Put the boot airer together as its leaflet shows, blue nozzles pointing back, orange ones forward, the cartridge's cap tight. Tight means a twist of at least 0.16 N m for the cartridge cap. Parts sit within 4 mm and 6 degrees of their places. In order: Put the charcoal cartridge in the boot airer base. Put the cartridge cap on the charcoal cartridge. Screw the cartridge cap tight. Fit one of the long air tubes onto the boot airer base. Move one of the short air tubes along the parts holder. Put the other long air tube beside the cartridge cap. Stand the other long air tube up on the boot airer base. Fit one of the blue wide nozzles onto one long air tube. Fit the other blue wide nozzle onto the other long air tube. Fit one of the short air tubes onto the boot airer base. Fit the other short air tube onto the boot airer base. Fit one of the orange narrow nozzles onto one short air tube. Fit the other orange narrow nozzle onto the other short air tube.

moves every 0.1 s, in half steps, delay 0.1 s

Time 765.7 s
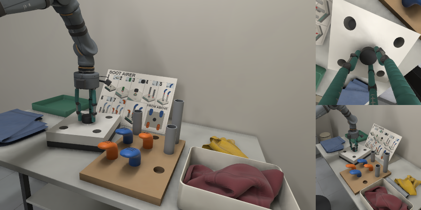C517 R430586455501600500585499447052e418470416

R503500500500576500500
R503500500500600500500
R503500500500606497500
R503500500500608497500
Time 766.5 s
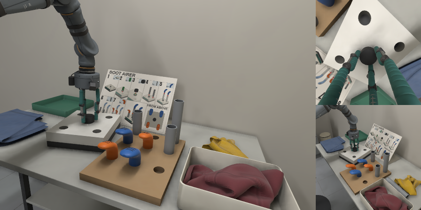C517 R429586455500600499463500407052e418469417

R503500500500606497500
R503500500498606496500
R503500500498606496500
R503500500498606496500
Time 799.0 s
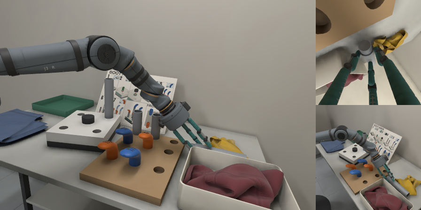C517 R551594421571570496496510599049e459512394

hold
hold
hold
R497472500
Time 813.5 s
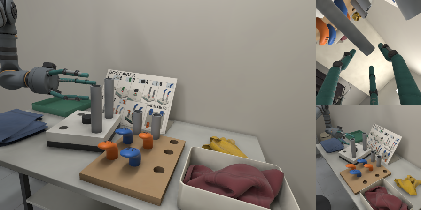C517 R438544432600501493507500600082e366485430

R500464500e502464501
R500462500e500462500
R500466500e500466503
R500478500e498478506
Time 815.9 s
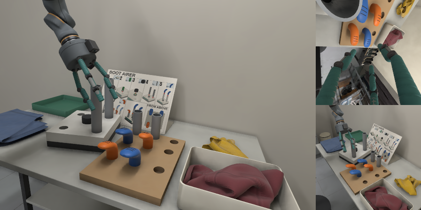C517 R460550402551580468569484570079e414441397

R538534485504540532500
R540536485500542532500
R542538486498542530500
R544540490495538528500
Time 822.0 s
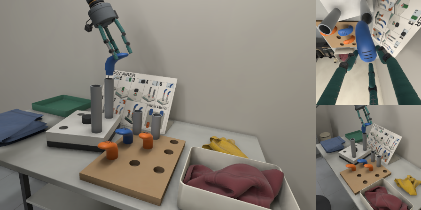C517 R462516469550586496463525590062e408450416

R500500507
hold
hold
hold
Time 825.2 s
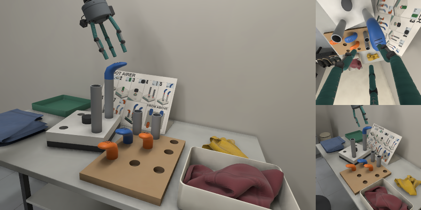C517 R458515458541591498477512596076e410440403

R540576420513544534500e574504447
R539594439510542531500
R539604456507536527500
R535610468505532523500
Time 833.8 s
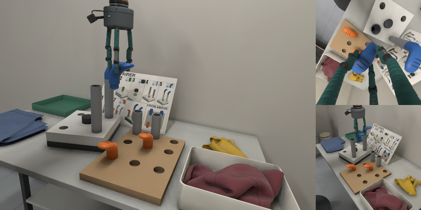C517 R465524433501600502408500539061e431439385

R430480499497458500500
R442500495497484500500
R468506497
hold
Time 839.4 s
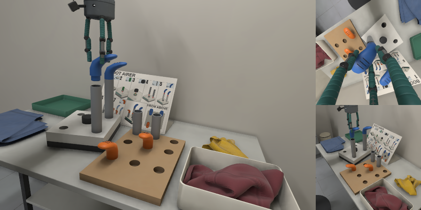C517 R449520433500600501400500507061e422434382

R501522498503498500500
R501520498
R500522500
R500524500
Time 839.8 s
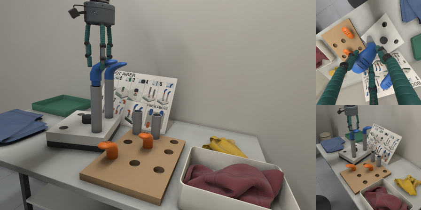C517 R449525433500600502400500506061e423435382

R500524500
R500522500
R500514500
hold
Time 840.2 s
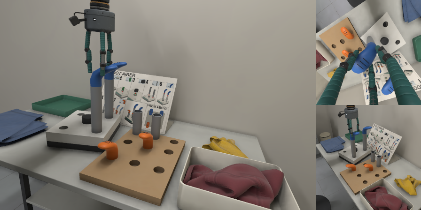C517 R450530433500600502400500506062e424436383

hold
hold
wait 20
R500502500499500502515
hold
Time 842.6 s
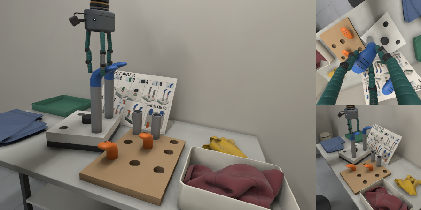C517 R450530433500600502400500506061e424436383

hold
hold
R498500499
hold
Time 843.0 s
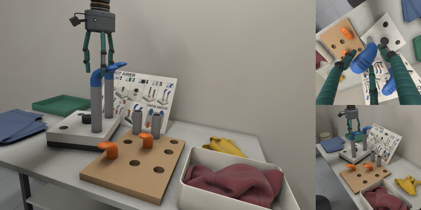C517 R450530433500600502400500506077e424436383

R500498500
R500478500
R502454501
R513440512501498498500
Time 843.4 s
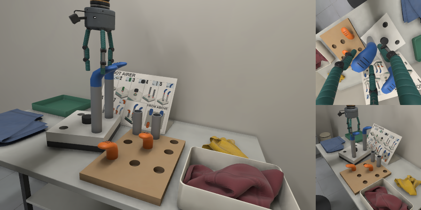C517 R450527433500600502400500506077e424436383

R531442522501496496490
R560460540500492493500
R586482554503488490500
R601512555503484485500
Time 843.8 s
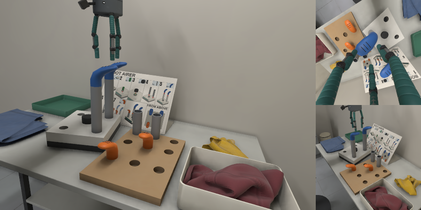C517 R459516439504600503400504502068e425437386

R605536546504480481500
R599556534503480478500
R594572523503480478500e538546512
R582588512504482481500
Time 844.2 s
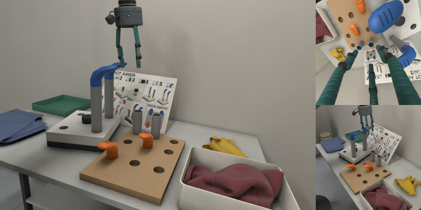C517 R478523447514599505402515490067e434448395

R572598502503484482500
R556604493502486484500
R543610491502488487500
R530612492503490490500
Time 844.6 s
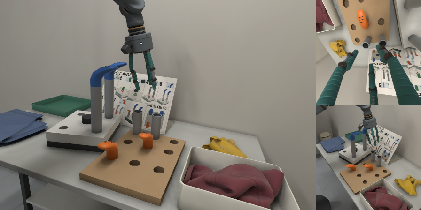C517 R495546447527596508407528477067e441457396

R520608492503494492500
R510588497
R502562504501498498500
R499532504
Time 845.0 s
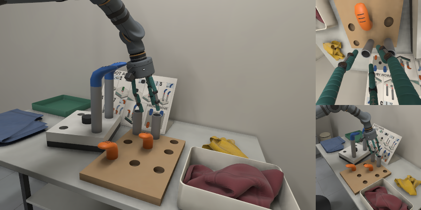C517 R498565446530595509409531474067e445467398

R499512502
hold
hold
R506516502
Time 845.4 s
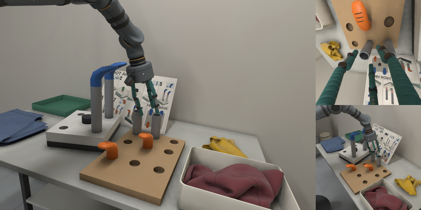C517 R498569447530595510409532473067e446470399

R512534504499500502500
R515546503
R515546506
R512536504
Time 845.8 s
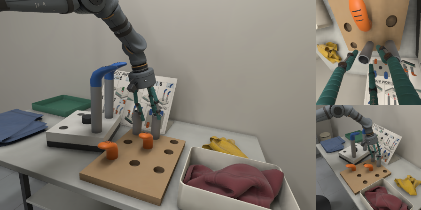C517 R501577448529595509409531473067e448475401

R508524503500500500473
hold
hold
R500500500
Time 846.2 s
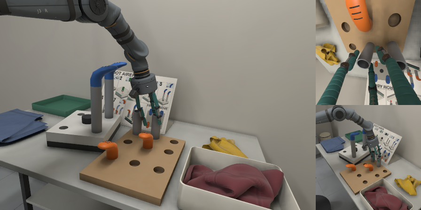C517 R502581448529595509409530473055e449481402

hold
hold
hold
hold
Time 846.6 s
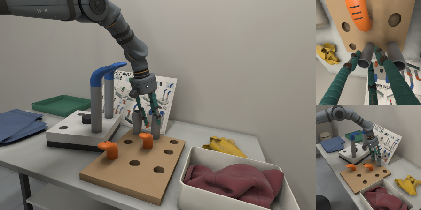C517 R502581448529595509409531473049e449481402

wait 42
R500496500
R500474500
R500446500
R493418500
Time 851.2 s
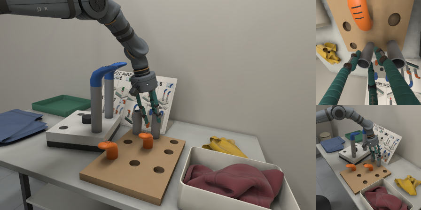C517 R502578448529595509409531473049e449479402

R486398500500500500500e482436480
R474386499
R461382497
R444384499
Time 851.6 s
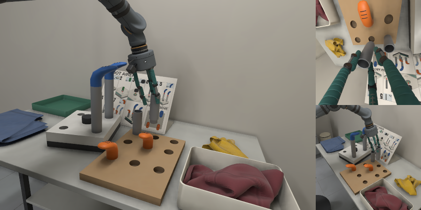C517 R498555448530595510409532473049e445465398

R430390502
R419400503
R409410504
R395428506
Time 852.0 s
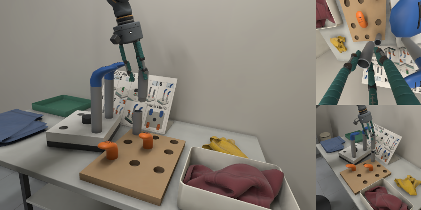C517 R483532448530595510409532473049e434448393

R384446511
R378470516
R374494521498500499500
R377522528e444500517
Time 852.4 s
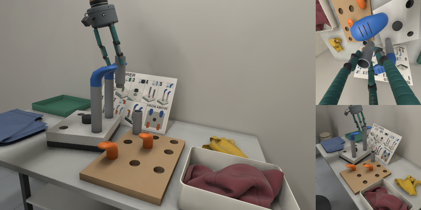C517 R457522451530595510409532473049e419438390

R382544531
R394562535
R403572539
R411582545
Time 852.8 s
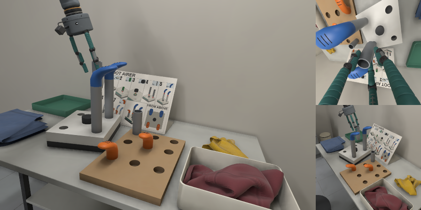C517 R433533459531595509409532473049e407440396

R419586548
R427588551
R436582552
R453564542
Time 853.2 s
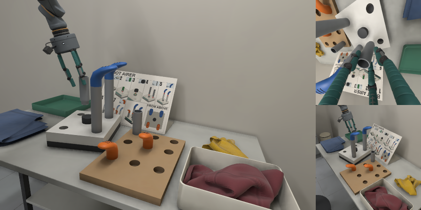C517 R416552469530595509409532473049e397450411

R470542532
R488520516
R498504503
R500498500
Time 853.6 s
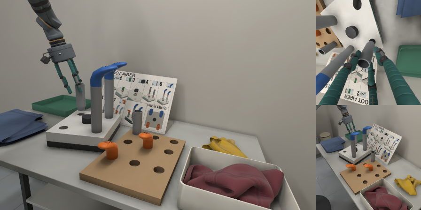C517 R410560475530595510409532473049e392459419

hold
hold
hold
hold
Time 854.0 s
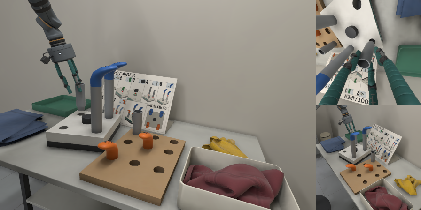C517 R410560475530595510409531473049e392458418

hold
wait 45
R500512500
R498524499499500502500
R500526500
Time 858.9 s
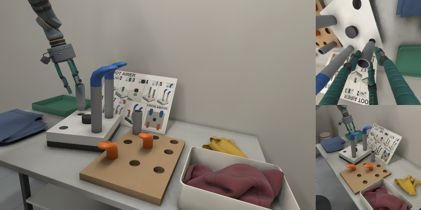C517 R410561475530595510409531473049e392459419

R500522500
R500522500
R498524499
R500524500
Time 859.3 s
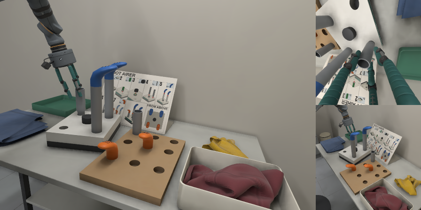C517 R410566475529595509409531473049e392462421

R500522500
R501514498
hold
R500502500
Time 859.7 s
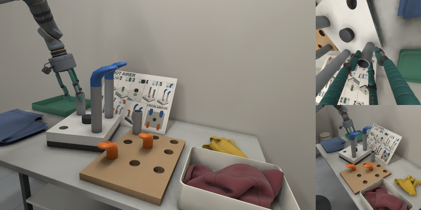C517 R410570475529595509409531473049e392465422

hold
hold
hold
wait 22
R500502500499500502517
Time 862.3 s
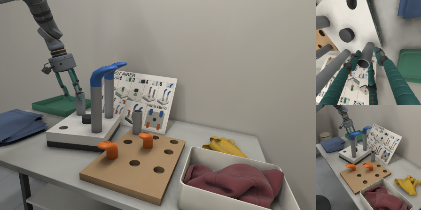C517 R410570475529595509409531473049e392465422

hold
R500502500500500500500
R500500500
hold
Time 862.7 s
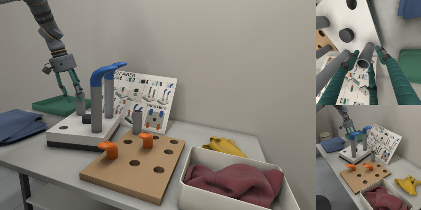C517 R410571475529595509409530473063e392465422

hold
R497488500
R490466497
R487440493
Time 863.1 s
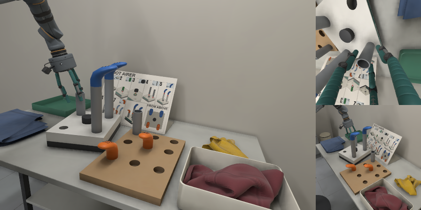C517 R410570475529595509409530473066e392464422

R497416490
R518400486502504501500
R542394483504508505500
R560396479504510508500
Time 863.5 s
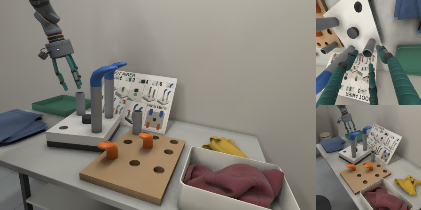C517 R409553473529595510408530474066e393453415

R572402475506512509500e553456442
R581412472507514510500
R591420469507516510500
R598432467509518511500
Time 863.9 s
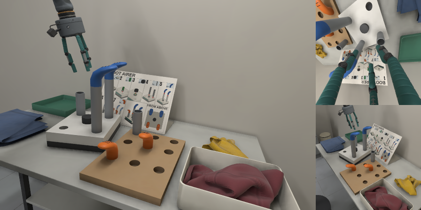C517 R424531468523596513405525483066e404442402

R602446464510518514500
R608460459510520514500
R612476457510520514500
R610498456510522517500
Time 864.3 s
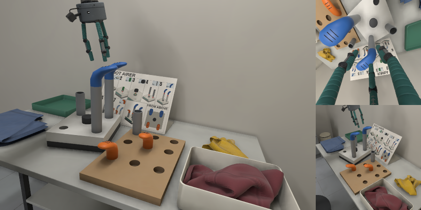C517 R446519459516597518401517498066e417438391

R609520455512522518500
R605542457510522517500
R596560458510522517500
R583578463508520516500
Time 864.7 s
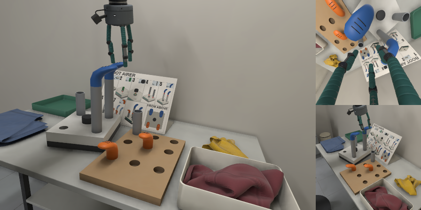C517 R470522449506597523401503515066e433441384

R571592470507518515500
R557604479508516513500
R541614490507514510500e557568499
R525616503504512508500
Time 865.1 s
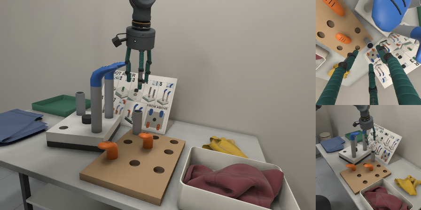C517 R486542442498596528405490528066e448452382

R505612521504508505500
R487594535503504502500
R478562541
R480530532
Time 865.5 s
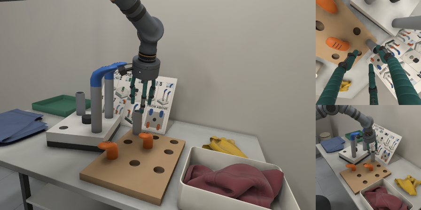C517 R488565445494595531407484534066e455467386

R488510516
hold
R499500502500500500500
hold
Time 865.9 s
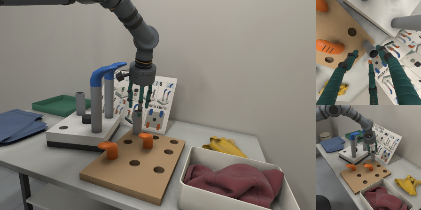C517 R486569449495595531407484534066e454470390

hold
hold
R498516503
R497534508501500498500
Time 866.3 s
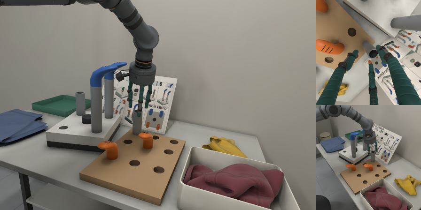C517 R486569449495595531407484534066e454470390

R498544513
R497546515
R496538512
R500526507503502500474
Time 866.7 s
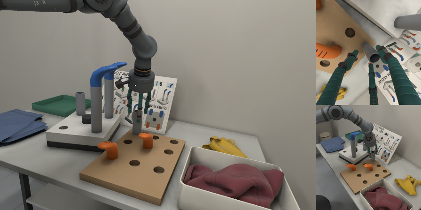C517 R485578452495595531407484534066e455476393

R500512503
R500502500500500500500
R500498500
hold
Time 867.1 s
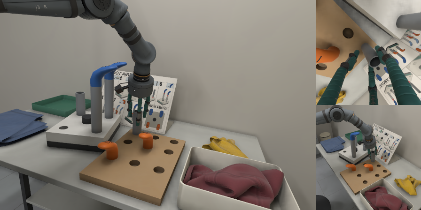C517 R485581453496595532407484534055e455479394

hold
hold
hold
R500496500
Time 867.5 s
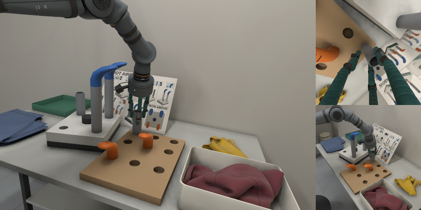C517 R485581453495595532407484534049e455479394

R500474500
R502454497
R506458475500494500500
R512474449500488500500
